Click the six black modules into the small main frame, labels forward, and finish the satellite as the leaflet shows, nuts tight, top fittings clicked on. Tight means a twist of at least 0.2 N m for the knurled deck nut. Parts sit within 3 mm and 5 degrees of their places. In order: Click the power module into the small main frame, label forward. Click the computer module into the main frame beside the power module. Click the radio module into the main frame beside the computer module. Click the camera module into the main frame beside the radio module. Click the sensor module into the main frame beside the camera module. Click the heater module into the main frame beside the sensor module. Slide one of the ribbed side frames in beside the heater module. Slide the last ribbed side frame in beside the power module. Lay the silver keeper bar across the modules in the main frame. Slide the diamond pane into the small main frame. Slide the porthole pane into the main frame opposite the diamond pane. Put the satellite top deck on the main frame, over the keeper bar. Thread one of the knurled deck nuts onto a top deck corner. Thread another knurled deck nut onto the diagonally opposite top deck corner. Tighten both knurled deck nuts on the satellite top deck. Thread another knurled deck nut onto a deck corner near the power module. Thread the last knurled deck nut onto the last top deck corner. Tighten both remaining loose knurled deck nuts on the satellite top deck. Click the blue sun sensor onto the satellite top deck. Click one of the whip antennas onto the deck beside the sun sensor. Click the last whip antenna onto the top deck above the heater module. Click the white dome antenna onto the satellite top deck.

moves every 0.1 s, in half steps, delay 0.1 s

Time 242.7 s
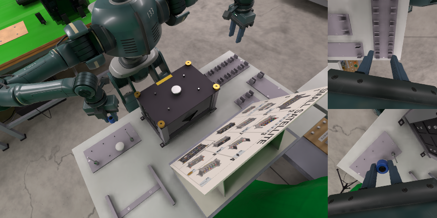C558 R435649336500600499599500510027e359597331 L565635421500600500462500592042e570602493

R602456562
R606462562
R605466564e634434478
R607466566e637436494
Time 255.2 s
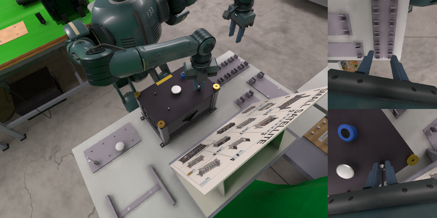C558 R521644363501600500600499510015e451579333 L565635421500600500462500592042e570602493

R500496500
hold
hold
R500496500500500500515
hold
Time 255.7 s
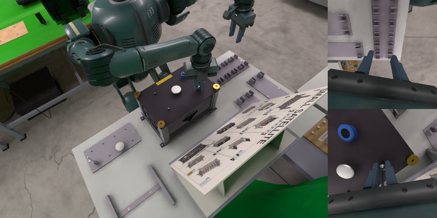C558 R521644363501600500599499510019e451579333 L565635421500600500462500592042e570602493

hold
hold
R500494500
R500482500
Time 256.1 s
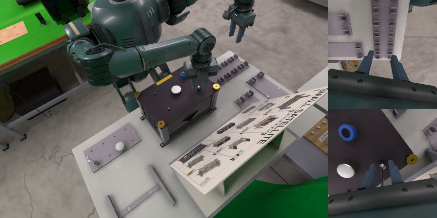C558 R521643363501600500600499510030e451579333 L565635421500600500462500592042e570602493

R500460500
R500434500
R500412500
R500400500
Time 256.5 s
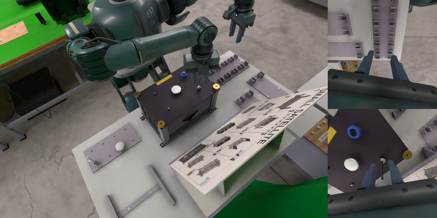C558 R521630363501600500599499510030e450573335 L565635421500600500462500592042e570602493

R488410495
R469434484
R444466470
R425498460
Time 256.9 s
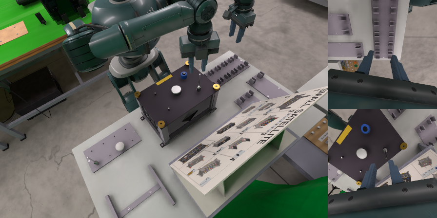C558 R514616360501600500599499510030e443567334 L565635421500600500462500592042e570602493

R407518453
R398526446500500502500
R392528444
R390528444
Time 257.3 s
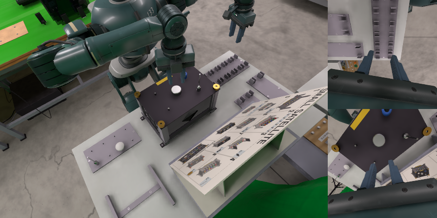C558 R494620348501600500599499510030e422570324 L565635421500600500462500592042e570602493

R390528444
R390528444e383530487
R390528444
R392526446
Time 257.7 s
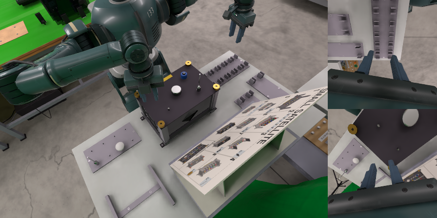C558 R471626336501600499599499510030e396577320 L565635421500600500462500592042e570602493

R390526444
R390526444
R390526444
R392528444
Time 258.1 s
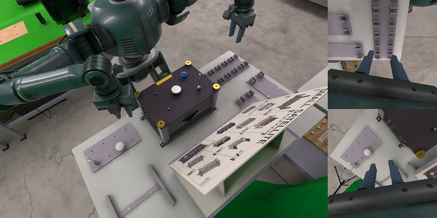C558 R451630325501600499600499510030e378585323 L565635421500600500462500592042e570602493

R392530444
R392530446
R396540446
R402556448
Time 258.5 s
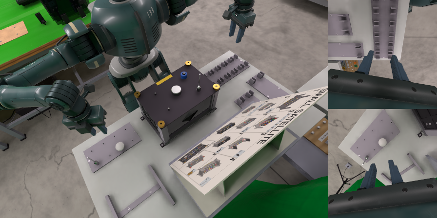C558 R425638311501600499600499510030e355600335 L565635421500600500462500592042e570602493

R413574453
R429590463
R448604472
R465614481
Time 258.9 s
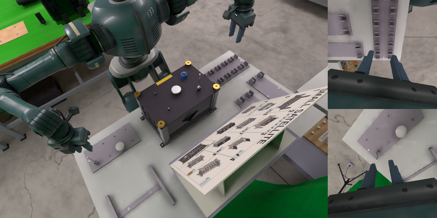C558 R410657302500600499600500510030e346606344 L565635421500600500462500592042e570602493

R481606491
R492588495
R500564498
R502540500
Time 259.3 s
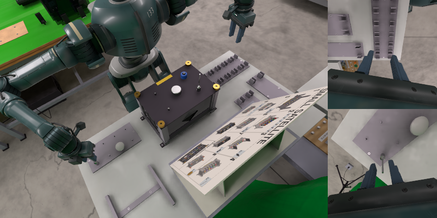C558 R408676301500600499600500510030e346607344 L565635421500600500462500592042e570602493

R500522500
R500512500
R500506500
hold
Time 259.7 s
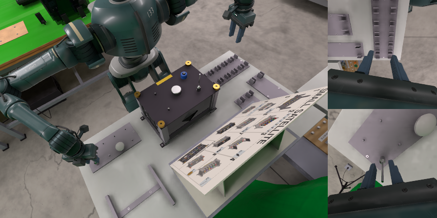C558 R408679301500600499600500510030e347607343 L565635421500600500462500592042e570602493

hold
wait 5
R500512498502500500500
R502526498
R502532500
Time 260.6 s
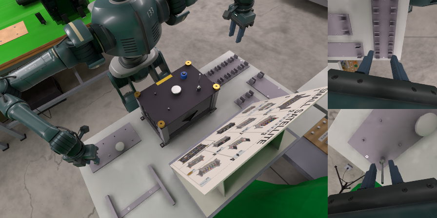C558 R408682301500600500600500510030e347608342 L565635421500600500462500592042e570602493

R500530500
R500518500
hold
R500500500
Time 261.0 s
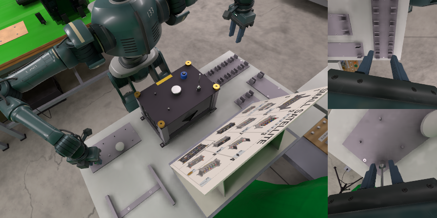C558 R408686301500600500600500510030e348608341 L565635421500600500462500592042e570602493

hold
R500500500500500500470
hold
hold
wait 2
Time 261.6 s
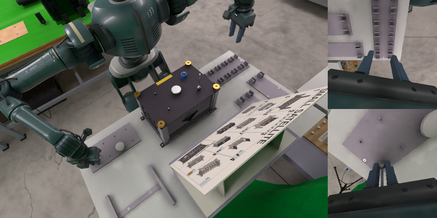C558 R408686301500600500600500510016e348608341 L565635421500600500462500592042e570602493

hold
R500498500
R500486500
R500470500
R504442502
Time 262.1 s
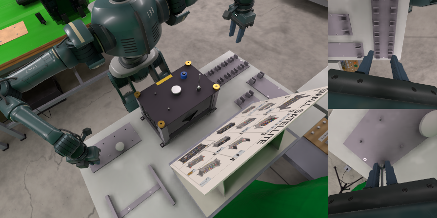C558 R408684301500600500600500510015e348608342 L565635421500600500462500592042e570602493

R512418505
R529398512
R547392522
R568402531
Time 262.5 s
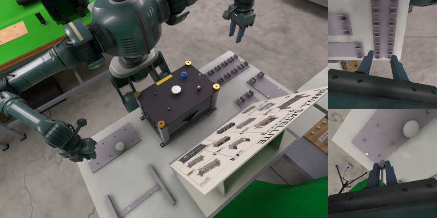C558 R413663304501600499600500510015e348606342 L565635421500600500462500592042e570602493

R587418539
R601438544e563468441
R609454548
R615464551
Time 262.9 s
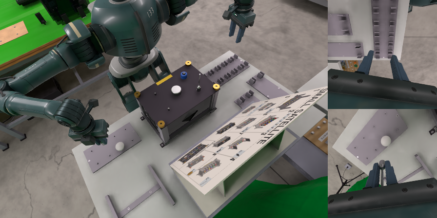C558 R433648313500600499600500510015e360600330 L565635421500600500462500592042e570602493

R614472553
R615472551
R615472551e607458458
R616472553
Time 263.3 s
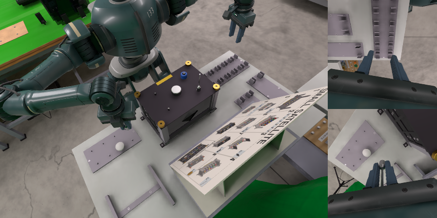C558 R458642325500600500600500510015e382592319 L565635421500600500462500592042e570602493

R617472551
R613472551
R605474546
R585480539
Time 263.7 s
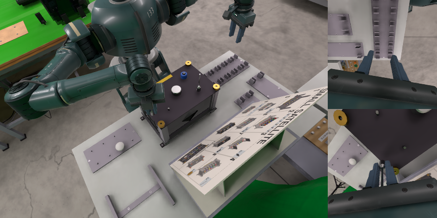C558 R481637337500600501600500510015e408586317 L565635421500600500462500592042e570602493

R564488529
R537502517
R516516507
R504516500
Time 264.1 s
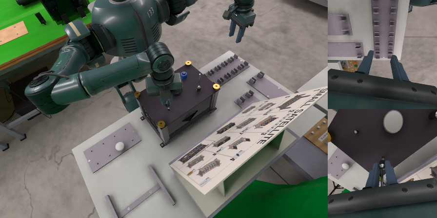C558 R490637341500600501600500510015e418585318 L565635421500600500462500592042e570602493

R500510498
R500504500
hold
hold
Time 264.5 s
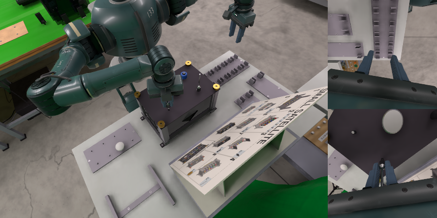C558 R490638341500600501600499510015e418585317 L565635421500600500462500592042e570602493

R498510500498502500500
R498518500
R500522500
R500520498
R500520500e500500500
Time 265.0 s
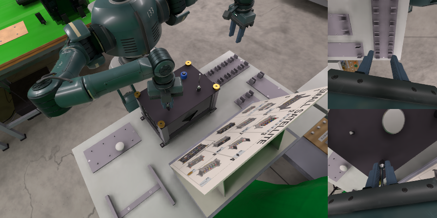C558 R490641341501600500600499509015e418587317 L565635421500600500462500592042e570602493

R500520500
R500512500
hold
hold
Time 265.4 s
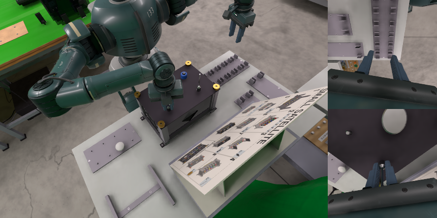C558 R490644341501600500600499509015e418587317 L565635421500600500462500592042e570602493

R500504500
R500498500
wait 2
R500498500500500500539
hold
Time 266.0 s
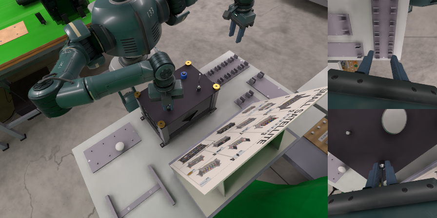C558 R490644341501600500600499509018e418587317 L565635421500600500462500592042e570602493

hold
hold
hold
hold
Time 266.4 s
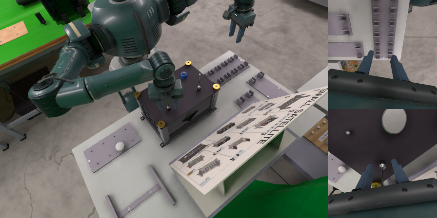C558 R490643341501600500600499509054e418587317 L565635421500600500462500592042e570602493

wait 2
R500498500
R500486500
R500468500
R500440500
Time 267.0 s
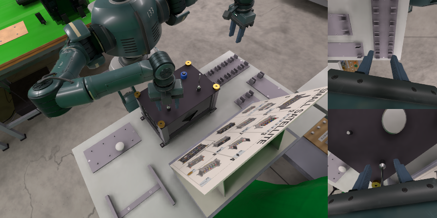C558 R490642341501600500600499509054e418586317 L565635421500600500462500592042e570602493

R498414500
R484400495
R465406487
R434450475
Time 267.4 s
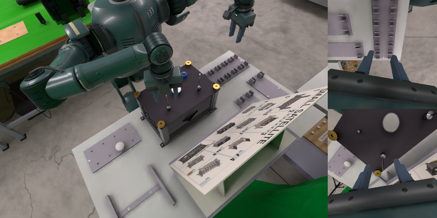C558 R488623340501600500600499509054e414578320 L565635421500600500462500592042e570602493

R406500467
R391536462
R387550461
R389556462
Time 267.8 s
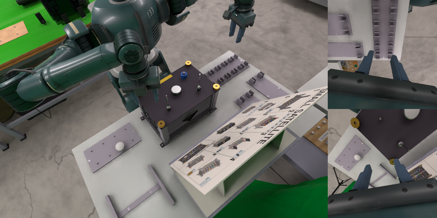C558 R471622334501600499600499509054e398582318 L565635421500600500462500592042e570602493

R389560462
R394572464e391552536
R404582467e403548543
R420596472
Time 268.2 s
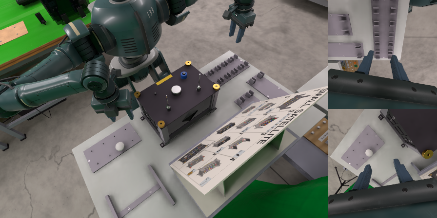C558 R446638324501600499600499509054e368596325 L565635421500600500462500592042e570602493

R436608477
R453620484
R469620490500500500500
R484606495
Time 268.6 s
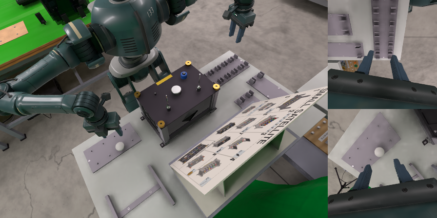C558 R433662319501600500600499509054e358604332 L565635421500600500462500592042e570602493

R494586498
R500560500
R500536500
R500518500
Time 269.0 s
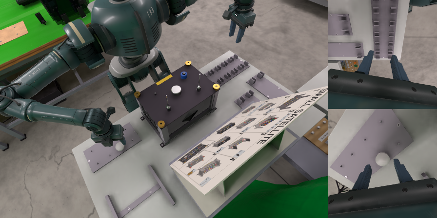C558 R432678319501600500600499509054e359607331 L565635421500600500462500592042e570602493

R500510500
hold
hold
hold
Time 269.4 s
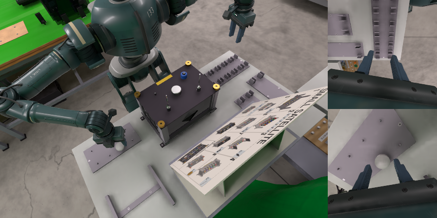C558 R432680319501600500600499509054e359608331 L565635421500600500462500592042e570602493

R500512500
R502526500
R502534500
R500530500
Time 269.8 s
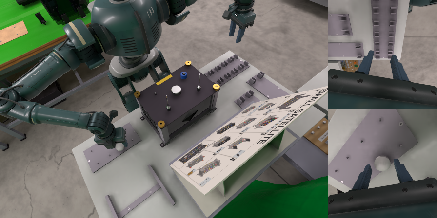C558 R432685319501600500600499509054e360609330 L565635421500600500462500592042e570602493

R500518502
hold
R500500500
hold
R500500500500500500460
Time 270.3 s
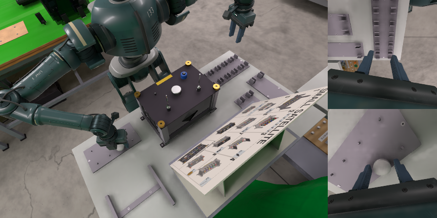C558 R432687319501600500600499509054e360609330 L565635421500600500462500592042e570602493

R500500500500500500460
R500500500500500500460
R500500500500500500460
R500498500
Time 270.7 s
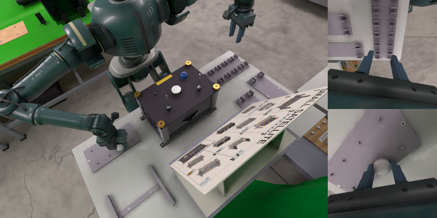C558 R432687319501600500600499509039e360609330 L565635421500600500462500592042e570602493

R500486500e498490500
R500468500
R504440502
R509414509
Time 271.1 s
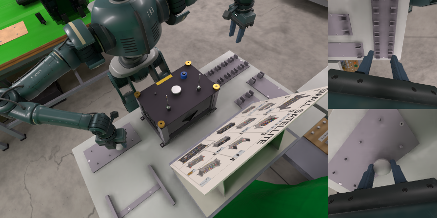C558 R432684319501600499600499509039e360608330 L565635421500600500462500592042e570601493

R521392518
R534384529
R551390544e540464471
R566400557e561452460
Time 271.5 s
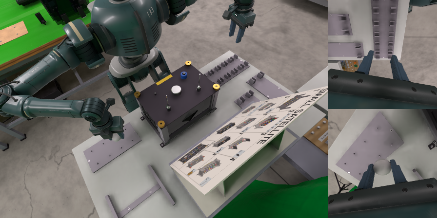C558 R437659324501600499600499509039e363602328 L565635421500600500462500592042e570602493

R579418568e582450454
R586434577
R590446581
R592452581
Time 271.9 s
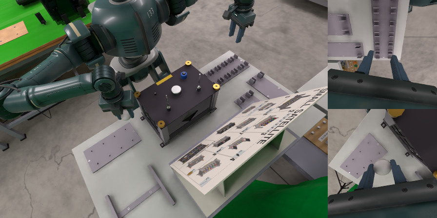C558 R454643339500600499600500509039e384591319 L565635421500600500462500592042e570602493

R590456579
R585462575502502498500
R570480559e594464503
R551502544
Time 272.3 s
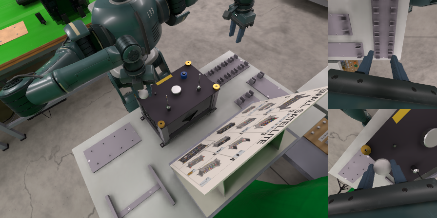C558 R471634356501600500600499509039e408582318 L565635421500600500462500592042e570602493

R528520524
R511524509
R502520502
R500512500
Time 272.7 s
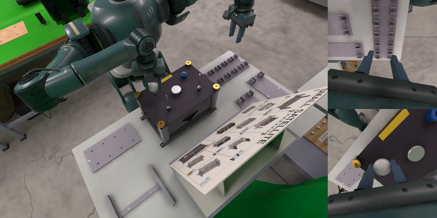C558 R476638360501600501600499508039e413582318 L565635421500600500462500592042e570602493

hold
hold
hold
R500508500
R500516500
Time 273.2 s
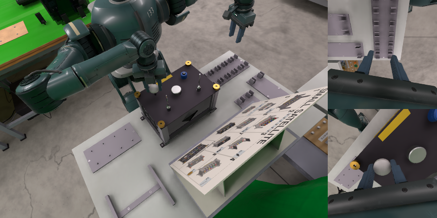C558 R476639360501600501600499508039e413583318 L565635421500600500462500592042e570602493

R498520500
R498520500
R500520500
R500520500
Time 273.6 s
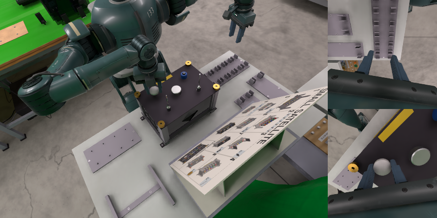C558 R476643360501600501600499508039e414585317 L565635421500600500462500592042e570602493

R500512500
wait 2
R500502500
R500498500
R500496500
hold
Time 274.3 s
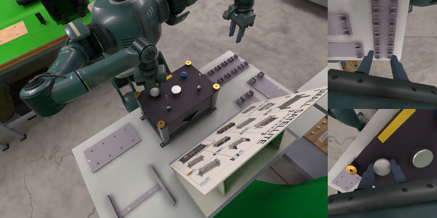C558 R476645360501600501600499508039e414585317 L565635421500600500462500592042e570602493

hold
R500496498500500502516
hold
hold
hold
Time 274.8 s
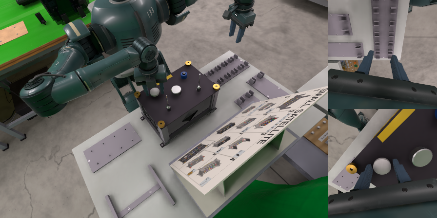C558 R476644360500600500600499508055e414585317 L565635421500600500462500592042e570602493

R498494502
R500484502
R494466498
R487448489
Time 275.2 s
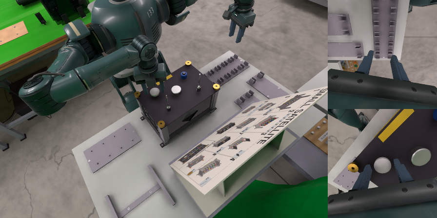C558 R476640360500600500600500508055e413584317 L565635421500600500462500592042e570602493

R470450478
R449470462
R428488448
R412496437
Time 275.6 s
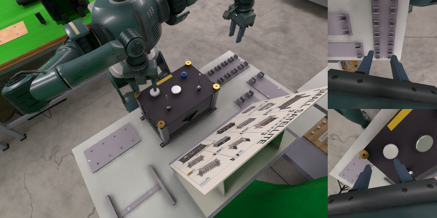C558 R466633352500600500600500508055e398584318 L565635421500600500462500592042e570602493

R405498433
R403500431e375536533
R403502431e382536543
R403500431e394536550
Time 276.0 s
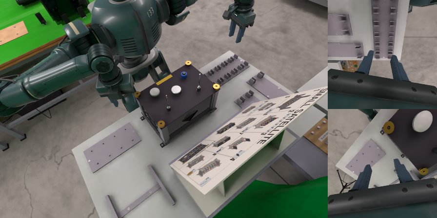C558 R446633337501600500600499508055e372592324 L565635421500600500462500592042e570602493

R403500431
R405500433
R414502439
R430500449
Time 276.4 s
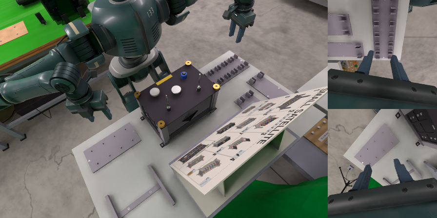C558 R427633323501600500600499508055e355600335 L565635421500600500462500592042e570602493

R449504462
R470508478
R487510489
hold
